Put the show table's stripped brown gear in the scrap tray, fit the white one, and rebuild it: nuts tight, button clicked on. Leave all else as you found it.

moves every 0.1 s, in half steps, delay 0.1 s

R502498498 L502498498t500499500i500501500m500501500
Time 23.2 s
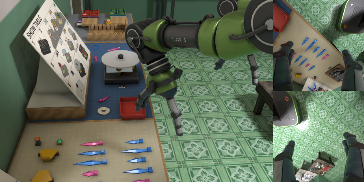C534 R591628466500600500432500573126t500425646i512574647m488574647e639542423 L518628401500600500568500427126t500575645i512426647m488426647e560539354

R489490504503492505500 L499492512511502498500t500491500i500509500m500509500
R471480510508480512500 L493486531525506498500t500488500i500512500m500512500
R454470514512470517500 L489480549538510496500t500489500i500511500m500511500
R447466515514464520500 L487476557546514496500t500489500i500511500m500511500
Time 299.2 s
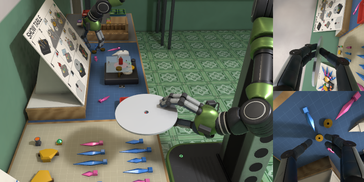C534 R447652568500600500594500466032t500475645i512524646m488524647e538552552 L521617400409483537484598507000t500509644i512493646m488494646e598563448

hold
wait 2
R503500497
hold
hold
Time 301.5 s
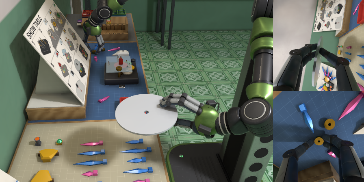C534 R447657568500600500594500467023t500479645i512519646m488519647e531548553 L521617400409483536484598507000t500509644i512493646m488494646e598563448

Rt500504500i500495500m500495500
Rt500501500i500499500m500499500
Rt500508496i500493497m500494497
Rt500517492i500487494m500487494
Rt500523489i500482492m500483492
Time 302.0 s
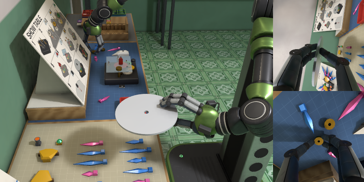C534 R447657568500600500594500467017t500482645i512516647m488516647e531548553 L521617400409483537484598507000t500509644i512493646m488494646e598563448

Rt500521491
Rm500484494
Rt500519492
hold
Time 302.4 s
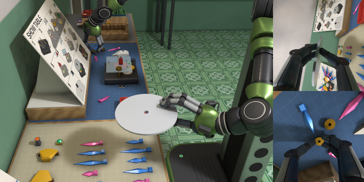C534 R447658568500600500594500467014t500484644i512516646m488514646e531548553 L521617400409483537484598507000t500509644i512493646m488494646e598563448

hold
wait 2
R502498502
hold
hold
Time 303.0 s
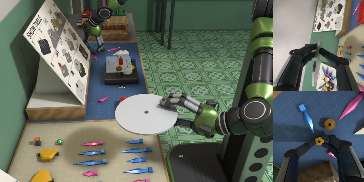C534 R447658568500600500594500467014t500484644i512516646m488514646e531547553 L521617400409483537484598507000t500509644i512493646m488494646e598563448

hold
R502480500
R502458498
R506428491
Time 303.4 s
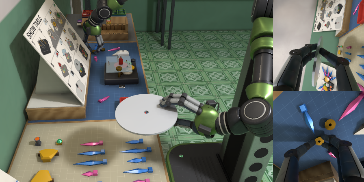C534 R447657568500600500594500467014t500484644i512516646m488514646e531548553 L521617400409483537484598507000t500509644i512493646m488494646e598563448

R513406478
R522398456500498500500
R532402433
R540420413
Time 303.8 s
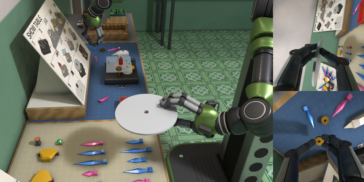C534 R448644565499600500594501467014t500484644i512516646m488514646e545556550 L521617401409483537484598507000t500509644i512493646m488494646e598563448

R546440398498498498500
R551460386498496498500
R552474381
R554486379
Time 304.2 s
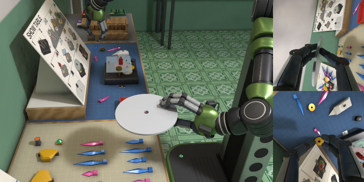C534 R455633549500600500595500468014t500484644i512516646m488514646e557560546 L521617400409483537484598507000t500509644i512493646m488494646e598563448

R554494379500498500500
R556498380
R553500383
R548510396498498500500
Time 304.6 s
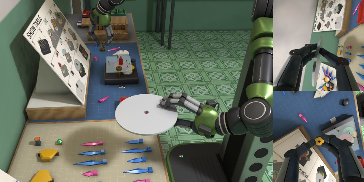C534 R464631529500600501595500469014t500484644i512516646m488514646e564562542 L521617400409483536484598507000t500509644i512493646m488494646e598563448

R538522414498496500500i500481492
R527534445
R515536471
R507526489
